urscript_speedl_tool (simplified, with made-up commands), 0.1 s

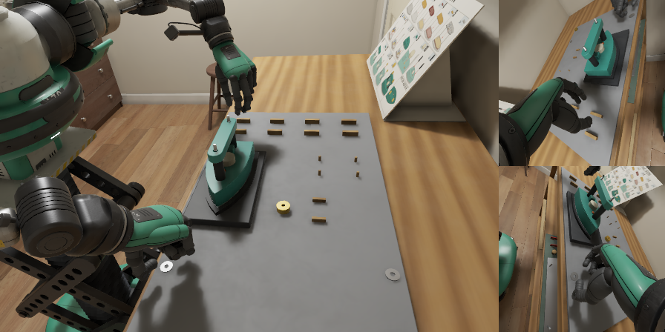R -165 413 323, 0 100 0, 64 0 77, 17, tips 17 24 107, 17 69 108, 6 44 74, -10 40 66, -22 39 60. L -66 351 713, 0 100 0, -54 0 84, 37, tips 15 -21 125, 23 -73 125, 6 -73 125, -10 -40 66, -22 -39 59. Base. Camera 442, -5 60 80, 100 9 0

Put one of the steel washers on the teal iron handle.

right: speedl(in_tool([0.006, -0.005, 0.053, 0.00, 0.00, 0.00]), a=5)
right: rq_move(208)
right: set_thumb([0.000, 0.000, 0.000])
right: set_index([0.000, 0.000, 0.000])
right: set_middle([0.000, 0.000, 0.000])
right: set_ring([0.000, 0.000, 0.000])
right: set_little([0.000, 0.000, 0.000])
left: speedl(in_tool([0.000, 0.000, 0.000, 0.00, 0.00, 0.00]), a=5)
left: rq_move(156)
left: set_thumb([0.000, 0.000, 0.000])
left: set_index([0.000, 0.000, 0.000])
left: set_middle([0.000, 0.000, 0.000])
left: set_ring([0.000, 0.000, 0.000])
left: set_little([0.000, 0.000, 0.000])
set_base([0.000, 0.000, 0.00])
